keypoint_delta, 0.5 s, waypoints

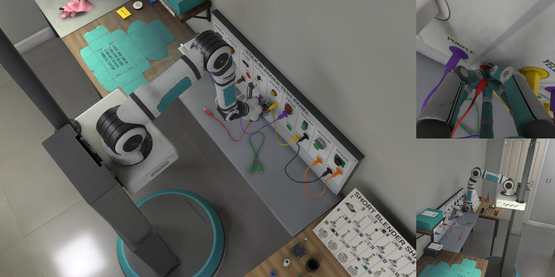R 137 1546 926, 63 67 40, 34 23 -91, 12, tips 0 -13 146, 12 -4 147, 7 10 146, -7 15 148, -14 -9 148. Base. Camera 1692, -6 89 45, 100 7 0

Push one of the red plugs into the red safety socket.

R510500507499500505502502497t500499501i500500500m504503502r497492497l501509498
